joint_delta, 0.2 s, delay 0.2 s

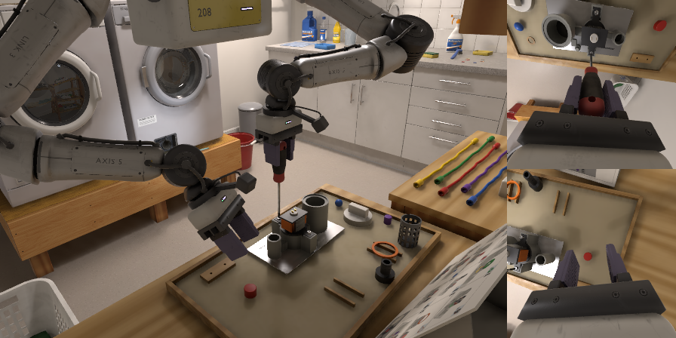R joints 6 56 -57 123 7 -49 -132, 348 -225 163, 55 25 -80, 42 -91 0, 46. L joints 63 13 -108 123 55 -86 -68, 249 -14 234, -1 0 -100, -5 -100 0, 32. Torso joints 748. Base. Camera 761 -579 570, -65 62 -43, 70 71 -4

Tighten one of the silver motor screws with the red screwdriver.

R500501500501500499500500 L559472433498514565214468 B500500500
